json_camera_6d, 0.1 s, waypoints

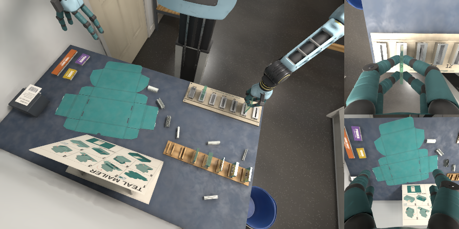R -330 -317 612, -2 43 90, 94 32 -14, 112, tips 19 -66 131, 19 66 131, -19 66 131, -19 -66 131. L 396 -63 831, -2 44 90, -94 -32 13, 0, tips 19 8 130, 19 -8 130, -19 -8 131, -19 8 131. Base. Camera 830, 2 -43 -90
{"right": {"position": [-0.330, -0.317, 0.612], "rotation": [0.348, -0.843, 0.410, 0.937, 0.321, -0.136], "gripper": 0.112, "thumb": [0.019, -0.066, 0.131], "index": [0.019, 0.066, 0.131], "middle": [-0.019, 0.066, 0.131], "ring": [-0.019, -0.066, 0.131]}, "left": {"position": [0.396, -0.063, 0.831], "rotation": [-0.346, 0.841, -0.416, -0.938, -0.320, 0.132], "gripper": 0.000, "thumb": [0.019, 0.008, 0.130], "index": [0.019, -0.008, 0.130], "middle": [-0.019, -0.008, 0.131], "ring": [-0.019, 0.008, 0.131]}, "base": [0.000, 0.000, 0.000]}

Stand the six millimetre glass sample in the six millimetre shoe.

{"right": {"position": [-0.330, -0.316, 0.612], "rotation": [0.348, -0.842, 0.411, 0.937, 0.321, -0.136], "gripper": 0.112, "thumb": [0.019, -0.066, 0.131], "index": [0.019, 0.066, 0.131], "middle": [-0.019, 0.066, 0.131], "ring": [-0.019, -0.066, 0.131]}, "left": {"position": [0.398, -0.063, 0.834], "rotation": [-0.338, 0.845, -0.415, -0.941, -0.312, 0.131], "gripper": 0.000, "thumb": [0.019, -0.008, 0.121], "index": [0.019, 0.019, 0.114], "middle": [-0.019, 0.019, 0.114], "ring": [-0.019, -0.018, 0.114]}, "base": [0.000, 0.000, 0.000]}
